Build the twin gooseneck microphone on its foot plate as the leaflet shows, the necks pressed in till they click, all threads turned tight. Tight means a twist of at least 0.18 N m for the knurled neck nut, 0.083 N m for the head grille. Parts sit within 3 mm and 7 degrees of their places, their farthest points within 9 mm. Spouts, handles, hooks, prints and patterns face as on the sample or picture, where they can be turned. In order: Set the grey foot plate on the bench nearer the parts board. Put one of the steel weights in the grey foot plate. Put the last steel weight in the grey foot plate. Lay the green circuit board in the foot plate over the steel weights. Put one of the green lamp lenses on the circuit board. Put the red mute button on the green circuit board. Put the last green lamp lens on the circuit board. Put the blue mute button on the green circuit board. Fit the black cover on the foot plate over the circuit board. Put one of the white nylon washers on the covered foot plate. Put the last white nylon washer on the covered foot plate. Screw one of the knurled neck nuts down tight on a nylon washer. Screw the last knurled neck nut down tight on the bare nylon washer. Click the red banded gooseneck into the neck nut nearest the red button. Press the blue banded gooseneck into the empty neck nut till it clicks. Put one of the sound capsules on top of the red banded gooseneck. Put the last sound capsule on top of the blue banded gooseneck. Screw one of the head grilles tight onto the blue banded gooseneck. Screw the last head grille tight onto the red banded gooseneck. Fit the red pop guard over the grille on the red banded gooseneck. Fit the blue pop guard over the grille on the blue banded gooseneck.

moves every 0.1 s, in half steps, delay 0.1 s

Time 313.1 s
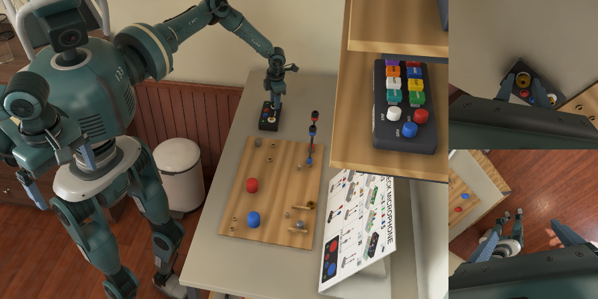C545 R415660389500600500440500420110e341620385 L537780593500600500526500404037e484673589

L500500500500406500500
L500500500500388500500
L500500500500380497500
L499500501501376499500
L499500501500376500500
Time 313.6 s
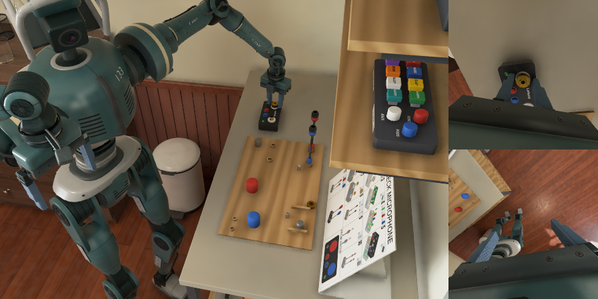C545 R415660389500600500440500420110e341620385 L537780593500600500593500463037e484673589

L500500500500378500500
L500500500500378500500
L499500499500376500500
L499500499500376497500
L500500500501378499500
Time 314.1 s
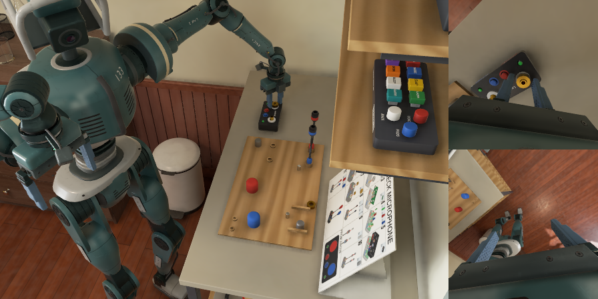C545 R415660389500600500440500420110e341620385 L537780593500600500574501568037e484673588

L500500500500378500500
L500500497500376500500
L499500499500376500500
L500500500500378500500
Re500500500 L501500499501378499500e496504504
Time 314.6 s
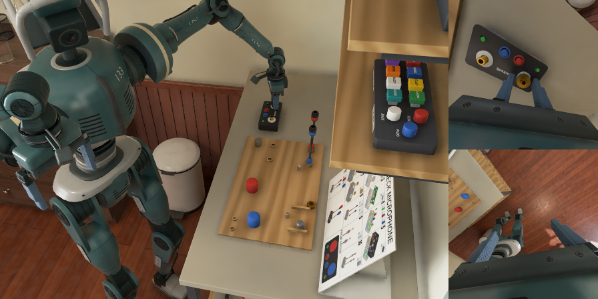C545 R415660389500600500440500420110e341620385 L537780593500600500471500596037e484672588

L501500499501376499500
L503500497499372499500
L499502501500374500500
L500502500500378500500
L500500500500376500500
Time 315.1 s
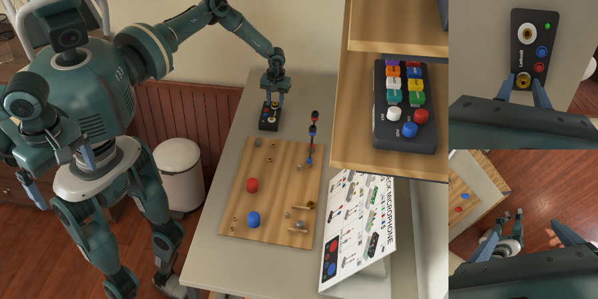C545 R415660389500600500440500420110e341620385 L537780593500600500401500517037e483673589

L501500501500376500500
L501498501500380500500
L500500500500394500500
L500500500501416499476
L500500500500450500500
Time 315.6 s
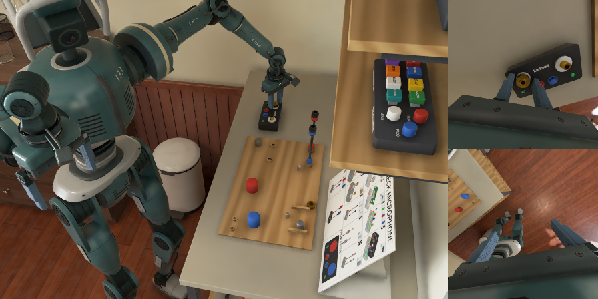C545 R415660389500600500440500420110e341620385 L537780593500600500435500424037e484673589

hold
L500500500
hold
hold
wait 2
L500500500500530500500
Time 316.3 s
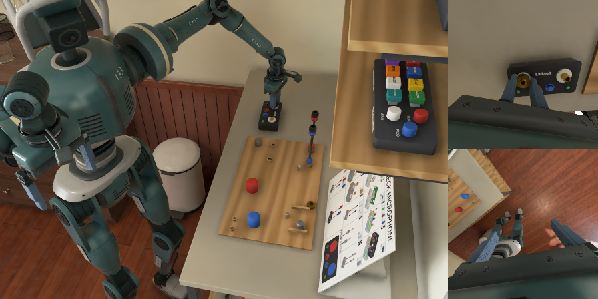C545 R415660389500600500440500420110e341620385 L537780593500600500447500415026e484673588

L500500500500562500500
L500502500500588500500
L500502500500604500500
L500502500500612500500
L500502500500612500500
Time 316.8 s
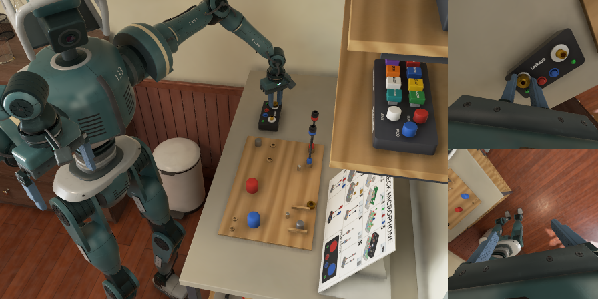C545 R415660389500600500440500420110e341620385 L537780593500600500402500478026e484673588

L500504500500612500500
L500504500500614500500
L500504500500614500500
L500504500501614501500
L500506500501614501500
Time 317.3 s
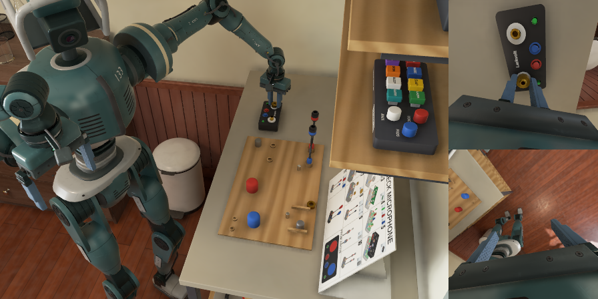C545 R415660389500600500440500420110e341620385 L537780593500600500431500572026e484673589

L500506500500614500500
L500506500500612500500
L500506500499612501500
L500508500500614503500
L500508500500612500500
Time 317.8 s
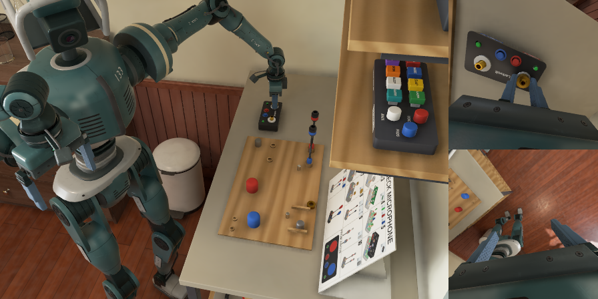C545 R414660389500600500440500420110e341620385 L537780593500600500526500597026e484673588

L500508500500598500500
L500508500500582500500
L500508500501566501500
L500508500500558500500
L500508500500562500500
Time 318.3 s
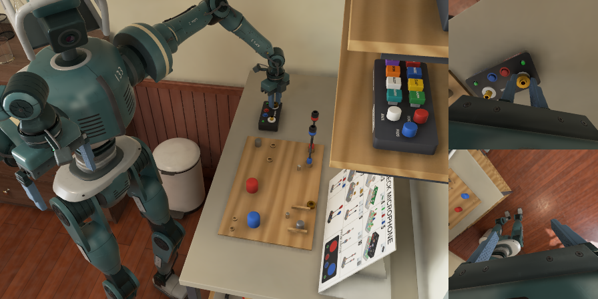C545 R414660389500600500440500420110e341620385 L537780593500600500583500556026e484673588

L500508500499572501500
L500508500501578501500
L500508500501578501500
L500508500500578500500
L501508499499578501500
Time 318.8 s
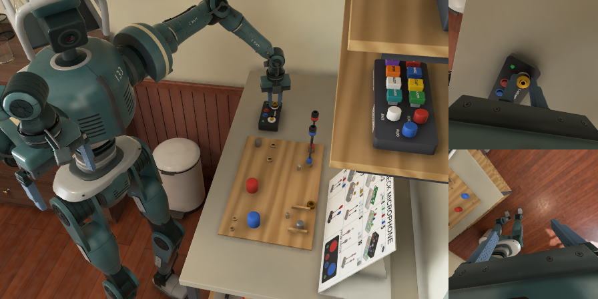C545 R414660389500600500440500420110e341620385 L537780593500600500600500492026e484673588

L501508499500578503500
L501508499501576501500
L500502500500478500500
hold
hold
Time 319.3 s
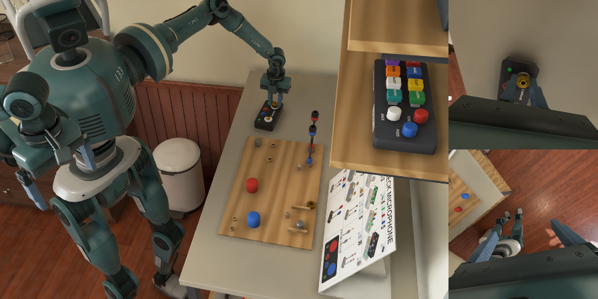C545 R415660389500600500440500420110e341620385 L537781593500600500596500473026e484673588

hold
hold
L499506501500506500500
L499508501500514500500
L499510501500520500500
L499510501500522500500
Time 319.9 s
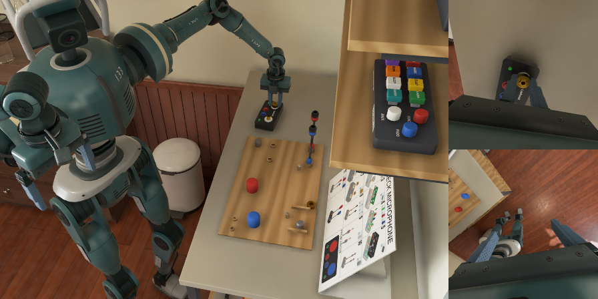C545 R414660389500600500440500420110e341620385 L537781593501600500594499467025e484673588

hold
hold
L499510501501506501500
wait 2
L499506501
L499502501501504501512
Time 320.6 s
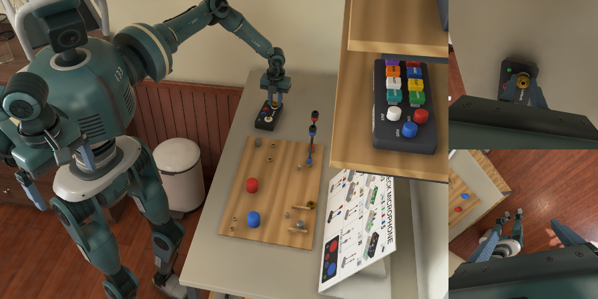C545 R414660389500600500440500420110e341620385 L537781593501600500593499463025e484673588

hold
L499500501500504500500
hold
L500496500
L500484497500498500500
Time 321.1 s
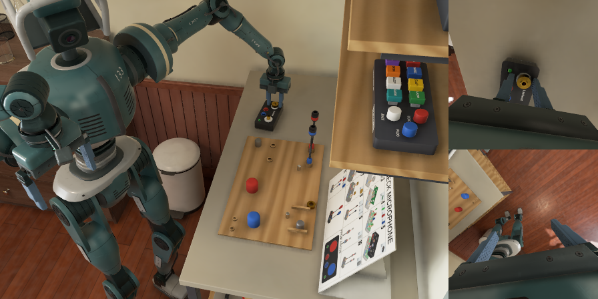C545 R415660389500600500440500420110e341620385 L537781593500600500592500461037e484673588

L500466489500494500504
L495454465500480500500
L491452438500464500500
L488460418500452500500
L488468410499446501500
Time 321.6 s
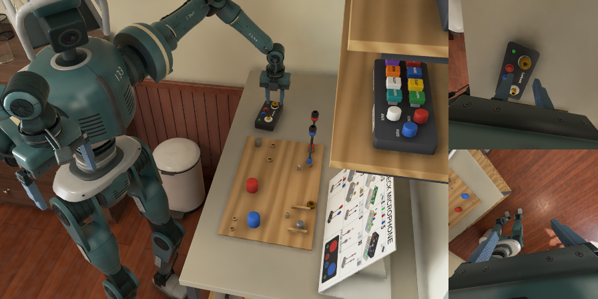C545 R415660389500600500440500420110e341620385 L535770582501600500599500483041e481664590

L491476407499444501500
L495482405500444500500
L498488402499442499500
L502490404497442500500
L505492404499442501500
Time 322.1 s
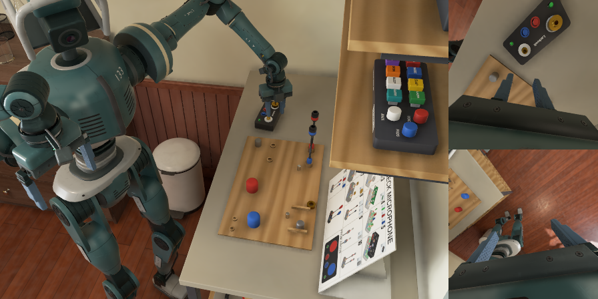C545 R415660389500600500440500420110e341620385 L534765557501600500594500533041e482666589

L508494404499444501500
L511496404500444500500
L512496405500442500500
L515498405500442500500
L516498407500442500500
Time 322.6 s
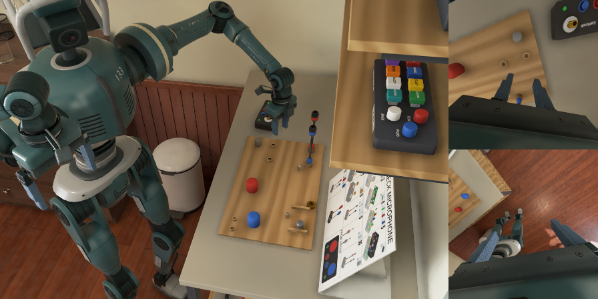C545 R415660389500600500440500420110e341620385 L537764532500600500566500576041e489683583

L516500407500444500500e534564449
L518500405500444500500
L521502405500444500500
L522506406500444500500
L523506408500444500500
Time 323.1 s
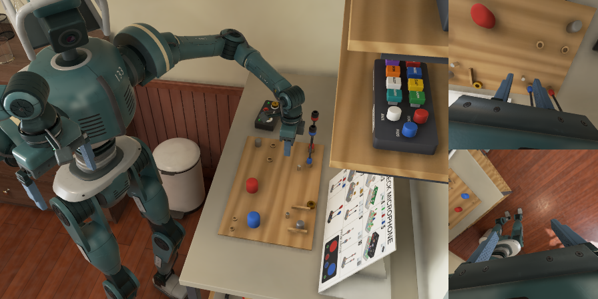C545 R415660389500600500440500420110e341620385 L542764507500600500520500598041e497699567

L528508409500444500500
L532510411500444500500
L533514412500444500500
L536522415500444497500
L539532421500446497500
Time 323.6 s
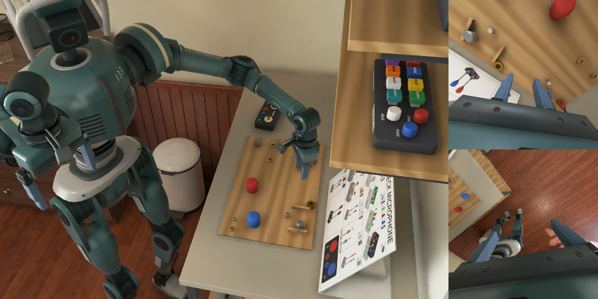C545 R415660389500600500440500420110e341620385 L550767483500600500469500595041e503708542

L538550430501452499500
L531564443500462500500
L518562465499476499500
L508550486500488497500
L504528499
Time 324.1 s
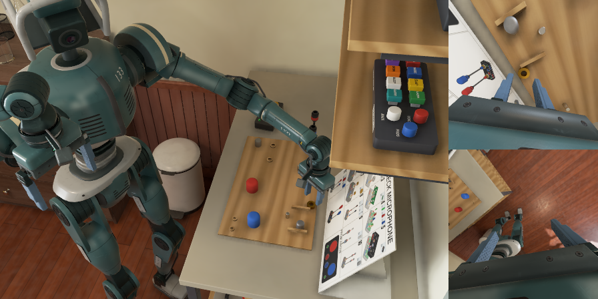C545 R415660389500600500440500420110e341620385 L556781471500600500442500582041e503712521

hold
L501502501
hold
L499502501
L494510500
L490518499
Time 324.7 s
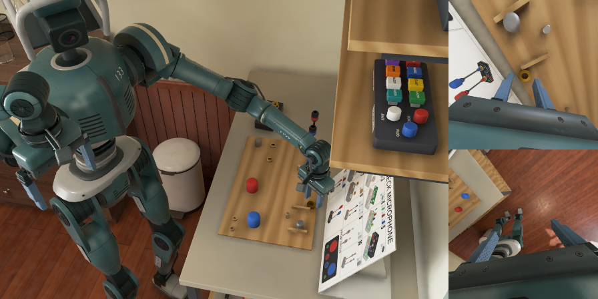C545 R415660389500600500440500420110e341620385 L556783471500600500442500582041e502712521

L490526499
L496526499
L500520500
L500514500
L501510501500500500473
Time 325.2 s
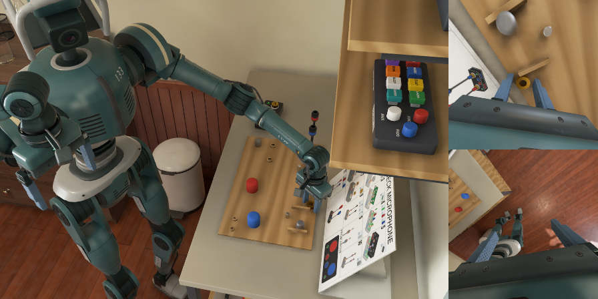C545 R414660389500600500440500420110e341620385 L555788470500600500442500582041e501714519

hold
hold
L499510501500500500500
hold
hold
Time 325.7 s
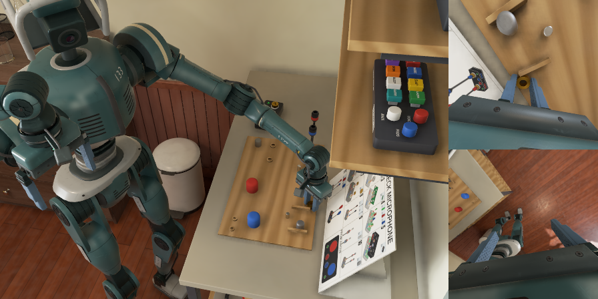C545 R414660389500600500440500420110e341620385 L555788470500600500442500582027e501714519

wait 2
L499492501
L497472506500498500500
L489442517500492500500
L476424533499486501500
L462428553499480501500
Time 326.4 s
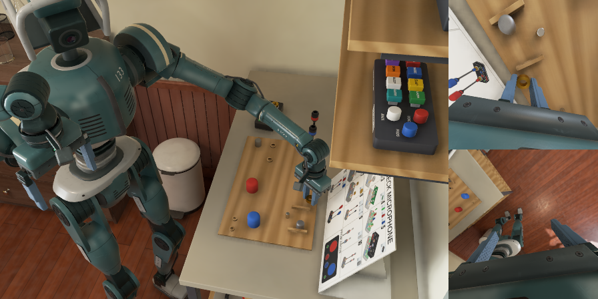C545 R415660389500600500440500420110e341620385 L553778474501600500438501579027e502712529

L450444571499476501500
L445462584501472501500
L448472592501468501500
L454480595500468503500
L458484599500468503500
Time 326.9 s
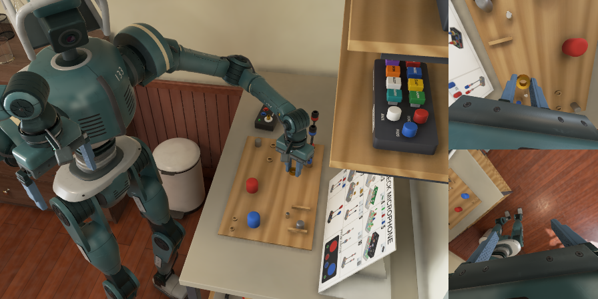C545 R415660389500600500440500420110e341620385 L540768496501600500420501560027e498708558

L463488601500468503500
L467490602500468500500
L471492603500468500500
L472494605501468501500
L475496605501468501500
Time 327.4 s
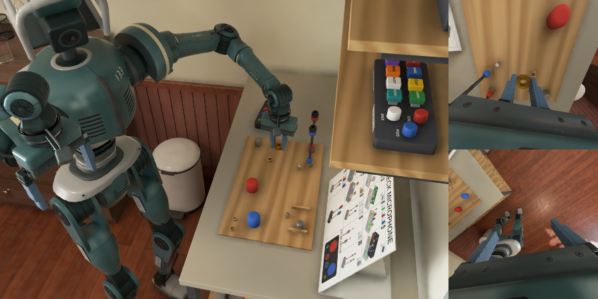C545 R415660389500600500440500420110e341620385 L531765523500600500406501535027e489690581

L478498605500468500500
L482502606500468500500
L488504606500470500500
L497510606500470500500
L502516606500470500500
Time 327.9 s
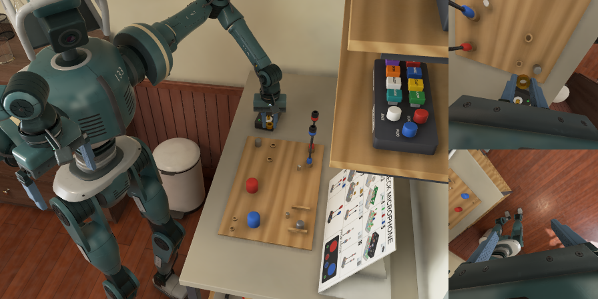C545 R415660389500600500440500420110e341620385 L527766550500600500400500507027e484662587

L506526602500470500500
L508534592501474501500
L508536564501482501500
L505534535501490499500
L500520514501496499500
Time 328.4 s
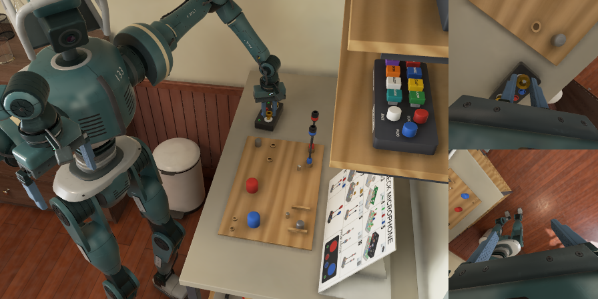C545 R415660389500600500440500420110e341620385 L529774570500600500401500487027e484663588

L500508503500498500500
L500500500
hold
hold
L501500504
L500500508
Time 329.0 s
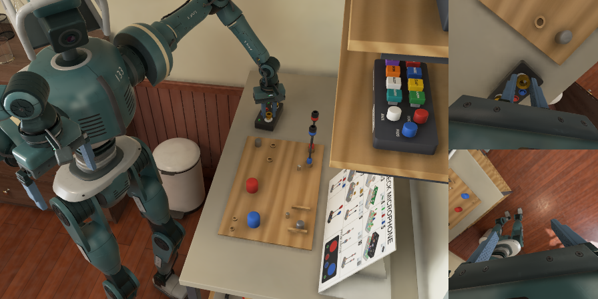C545 R415660389500600500440500420110e341620385 L529776570500600500401500486027e484663588

L500500511
L500500511
L499500513
L500504508
L500508503
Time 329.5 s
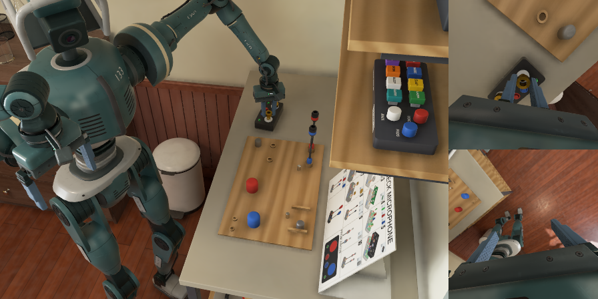C545 R415660389500600500440500420110e341620385 L529776574500600500401500486027e484663588

L499512499
L500512500
L500510500
L500510500
L499512499
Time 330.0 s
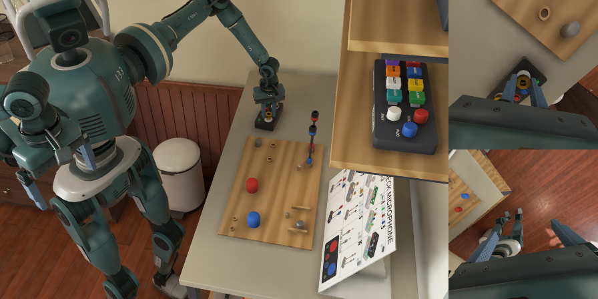C545 R415660389500600500440500420110e341620385 L529778574500600500401500486027e484666588

L499512499
L500510500
L499510501
L500500500
hold
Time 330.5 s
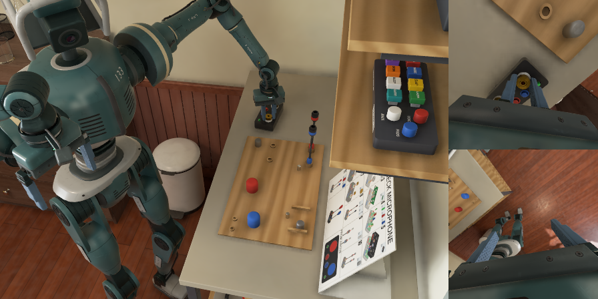C545 R414660389500600500440500420110e341620385 L529781573500600500401500486027e484667588

hold
hold
hold
hold
L500500500500506500500
L497502500500532500500
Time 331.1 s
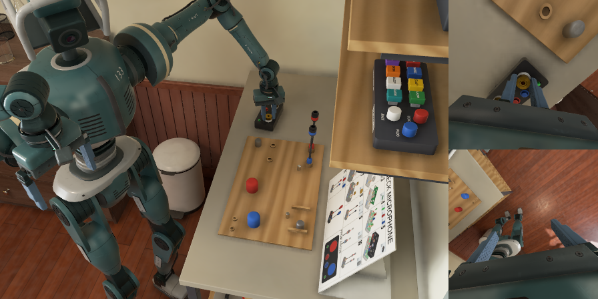C545 R415660389500600500440500420110e341620385 L529781573500600500401500487027e484667588

L497504500500564500500
L497504500500594500500
L497504500500612500500
L497504500500620500500
L497504500500622500500
